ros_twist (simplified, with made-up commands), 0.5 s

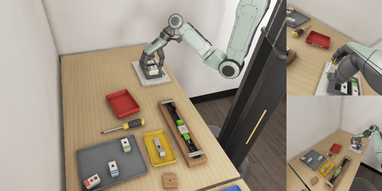R 439 -51 106, -6 13 -99, 96 29 -2, 46, tips 19 23 149, 31 88 150, 9 88 150, -14 52 67. Base. Camera 401 898 776, 7 -73 -68, -99 -10 1

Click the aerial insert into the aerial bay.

twist: {linear: {x: -0.004, y: -0.129, z: -0.026}, angular: {x: 0.02, y: 0.02, z: 0.23}}
gripper: {position: 0.032}
thumb: {thumb_x: 0.000, thumb_y: 0.000, thumb_z: 0.000}
index: {index_x: 0.000, index_y: 0.000, index_z: 0.000}
middle: {middle_x: 0.000, middle_y: 0.000, middle_z: 0.000}
ring: {ring_x: 0.000, ring_y: 0.000, ring_z: 0.000}
cmd_vel: {linear: {x: 0.000, y: 0.000}, angular: {z: 0.000}}
